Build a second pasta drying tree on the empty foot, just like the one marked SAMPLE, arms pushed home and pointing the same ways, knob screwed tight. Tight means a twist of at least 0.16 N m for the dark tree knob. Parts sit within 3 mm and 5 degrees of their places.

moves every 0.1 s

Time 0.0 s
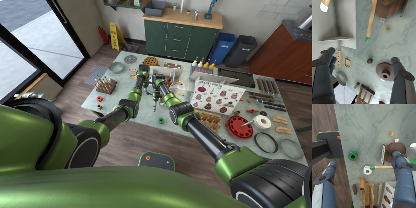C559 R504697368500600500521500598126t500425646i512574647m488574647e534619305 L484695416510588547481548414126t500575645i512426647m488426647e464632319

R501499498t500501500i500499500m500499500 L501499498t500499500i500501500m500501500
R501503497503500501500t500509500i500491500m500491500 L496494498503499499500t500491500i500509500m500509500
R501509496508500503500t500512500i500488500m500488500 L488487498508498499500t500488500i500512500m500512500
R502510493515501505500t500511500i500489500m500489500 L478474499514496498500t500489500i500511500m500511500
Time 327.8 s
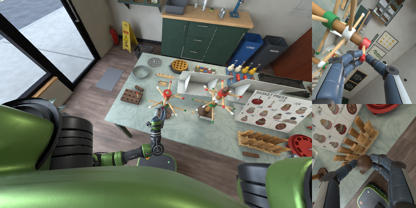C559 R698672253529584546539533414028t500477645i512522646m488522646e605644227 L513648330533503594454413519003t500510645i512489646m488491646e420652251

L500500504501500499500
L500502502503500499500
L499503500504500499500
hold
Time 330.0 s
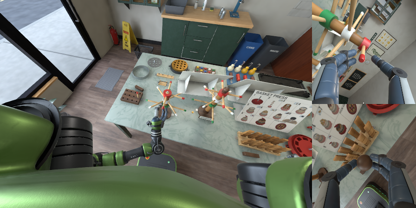C559 R698672253529584546539533414028t500477645i512522646m488522646e605644227 L513649331533499594453413516034t500526646i512475647m488475647e422652250

L498501499
L497500494
L495499487
L494499481
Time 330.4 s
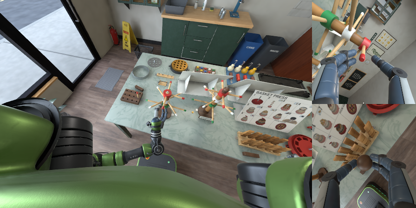C559 R698672253529584546539533414028t500477645i512522646m488522646e604644227 L513649329533499594453413516034t500526646i512475647m488475647e420652251

L492499479499500500500
L486499481494500501500
L480499486487499503500
L473499497478498505500
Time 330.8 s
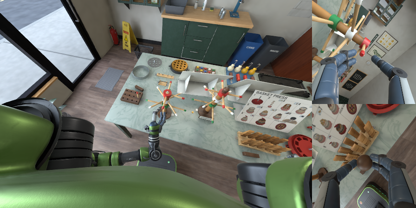C559 R698672253529584546539533414028t500477645i512522646m488522646e604644227 L509649323533505594454414521034t500526646i512475647m488475647e414650253

L468500509469496507500
L463500525462493507500
L459501537458490507500
L458504548460488505500
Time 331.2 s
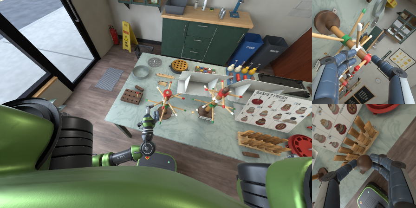C559 R698672253529584546539533414028t500477645i512522646m488522646e605644227 L498651330524545586458425551035t500526646i512475647m488475647e410647246

L459508554464488504500
L462516561467489503500
L464524568469491503500
L465532572470493503500
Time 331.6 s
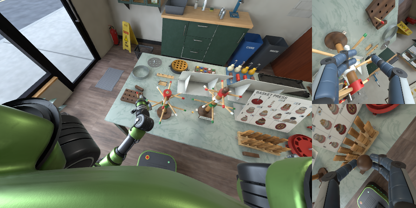C559 R698672253529584546539533414028t500477645i512522646m488522646e605644227 L485656349511577563454448572035t500526646i512475647m488475647e433654241

L464536574472495504500
L464539573473496504500
L462540572473497504500
L461540570473498504500
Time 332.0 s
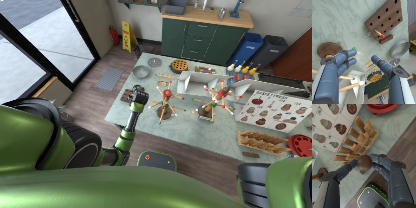C559 R698672253529584546539533414028t500477645i512522646m488522646e604644227 L474670372505593535452471583035t500526646i512475647m488475647e451657264

L460540569473499504500
L463540562476500503500
L467540553479500502500
L476538536486500502500
